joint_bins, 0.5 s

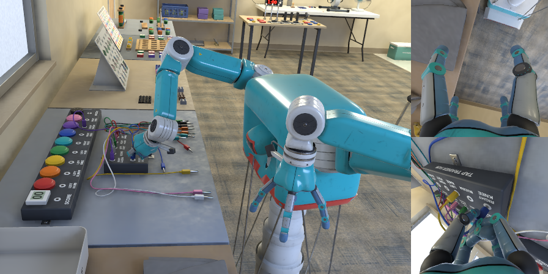R joints 112 29 -115 99 80 -90 54, 503 -198 852, 37 -63 -68, 82 57 -8, 7, tips 0 -8 127, -12 0 96, 0 13 121, 18 0 76. L joints 94 129 -68 131 -59 100 -94, 233 458 1025, 0 0 -100, -50 -87 0, 126, tips 0 73 123, 73 0 123, 0 -73 123, -73 0 123. Torso joints 341. Base. Camera 577 1105 1506, -22 -89 -41, -98 21 6

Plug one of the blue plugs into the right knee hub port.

124 127 127 124 125 130 127 0 128 128 128 128 128 128 128 128 128 128 128 128 128 127 128 128 128 128 129 255 128 128 128 128 128 128 128 128 128 128 128 128 128 128 128 128
